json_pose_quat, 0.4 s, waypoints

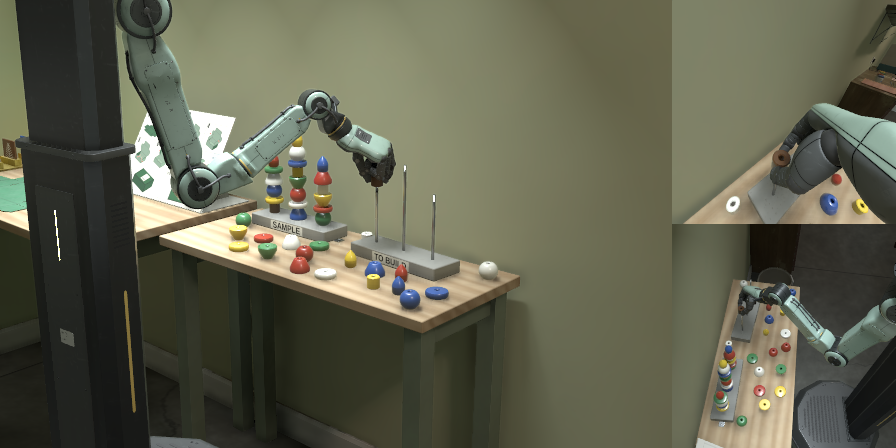R 575 -279 207, 41 15 -90, 34 -94 0, 12, tips 20 34 149, 21 77 150, 8 54 75, -13 52 68. Camera -1238 -1545 738, 76 59 -28, 61 -79 0
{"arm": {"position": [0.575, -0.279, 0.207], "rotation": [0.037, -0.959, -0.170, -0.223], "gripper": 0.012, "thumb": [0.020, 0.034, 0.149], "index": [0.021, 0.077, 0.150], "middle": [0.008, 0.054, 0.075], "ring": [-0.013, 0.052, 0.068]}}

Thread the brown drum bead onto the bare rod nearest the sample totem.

{"arm": {"position": [0.575, -0.278, 0.140], "gripper": 0.000, "thumb": [0.022, 0.051, 0.144], "index": [0.023, 0.060, 0.144], "middle": [0.008, 0.054, 0.076], "ring": [-0.013, 0.051, 0.068]}}
